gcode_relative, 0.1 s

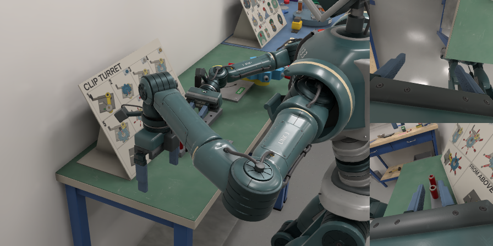R 455 27 83, -7 95 -31, 100 8 0, 31. L 301 418 181, 1 0 -100, 0 -100 0, 110. Base. Camera -195 1113 798, 46 -74 -50, -85 -53 1

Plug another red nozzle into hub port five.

T1 G91 G1 X-0.5 Y4.5 Z-7.2
